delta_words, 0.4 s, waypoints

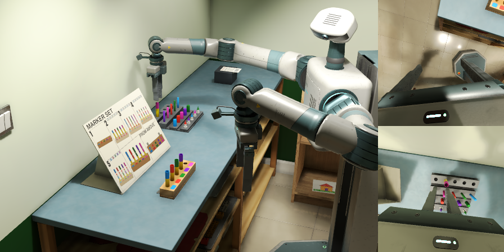R -155 893 2220, 0 100 -1, 37 1 93, 28. L 159 754 1255, 0 100 0, -4 0 100, 128. Base. Camera 1836, 0 43 90, 100 0 0

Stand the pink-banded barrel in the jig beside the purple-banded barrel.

R left 6 down 21 away 23 ccw 1 L right 0
